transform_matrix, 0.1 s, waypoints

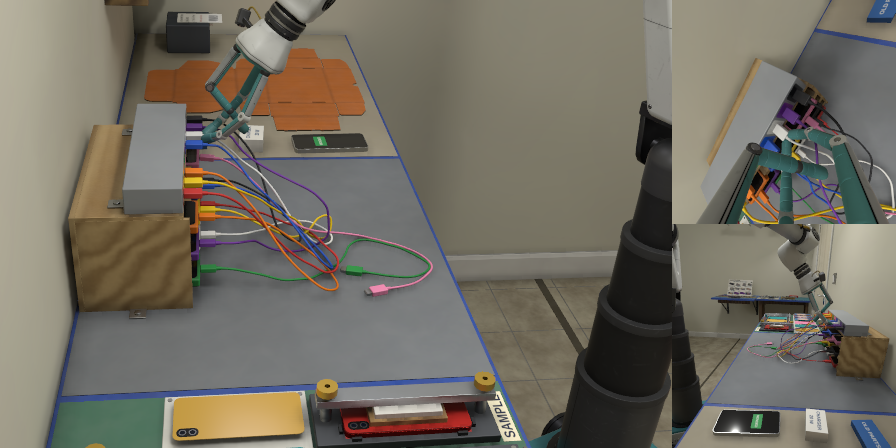R 627 -411 1035, 54 -22 -81, -75 30 -58, 38, tips 0 53 154, 8 9 201, -7 9 201. Base. Camera 1068 763 1596, -44 -74 -50, -87 48 5
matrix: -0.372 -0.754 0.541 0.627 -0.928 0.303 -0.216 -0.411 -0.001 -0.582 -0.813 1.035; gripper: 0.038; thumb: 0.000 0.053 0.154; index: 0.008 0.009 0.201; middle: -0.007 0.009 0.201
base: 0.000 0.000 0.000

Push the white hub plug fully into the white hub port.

matrix: -0.373 -0.748 0.549 0.633 -0.928 0.301 -0.220 -0.414 0.000 -0.591 -0.806 1.037; gripper: 0.023; index: -0.002 -0.005 0.197; middle: 0.000 -0.006 0.197
base: 0.001 0.000 0.000
